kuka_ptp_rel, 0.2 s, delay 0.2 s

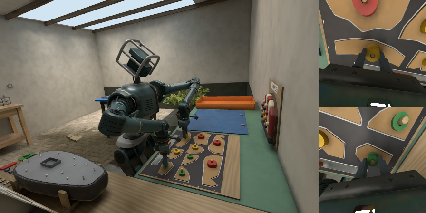R joints 99 59 -125 139 -109 69 -129, 283 -216 46, 1 0 -100, 51 -86 0, 31. L joints 98 38 -121 134 75 -67 98, 289 134 45, 0 1 -100, 1 -100 -1, 36. Torso joints 398. Base. Camera 637 -907 559, -44 86 -25, 90 43 -10

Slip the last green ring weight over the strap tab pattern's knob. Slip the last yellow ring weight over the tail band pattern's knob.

R: PTP_REL {A1 -2.59, A2 0.38, A3 1.76, A4 -0.41, A5 -1.15, A6 0.63, A7 -0.20}
R: GRIP(21.0)
L: PTP_REL {A1 -0.67, A2 -0.20, A3 -0.41, A4 -0.39, A5 -0.88, A6 0.33, A7 0.17}
L: GRIP(26.5)
